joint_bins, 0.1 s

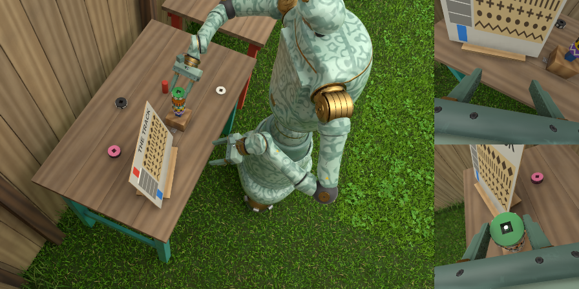R joints 59 40 -62 108 71 -59 -155, 549 -67 944, 48 59 -65, 78 -63 0, 54. L joints 6 44 -28 135 30 -71 -126, 444 199 884, 75 -24 -62, -31 -95 -1, 80. Torso joints 317. Base. Camera 668 823 2171, -17 -45 -88, -98 19 9

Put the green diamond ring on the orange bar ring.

126 128 127 127 126 130 127 96 128 128 128 128 128 128 128 187 128 128 128 128
